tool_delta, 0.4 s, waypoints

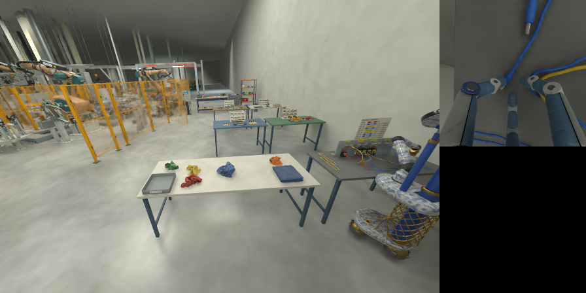R 2306 1108 1574, 0 100 0, 14 0 99, 27, tips 0 -22 146, 19 11 146, -19 11 147. Base. Camera 1149, -2 43 90, 100 4 0

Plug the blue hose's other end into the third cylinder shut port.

R499499504500500500499t500500500i500500500m500500500 B500500500
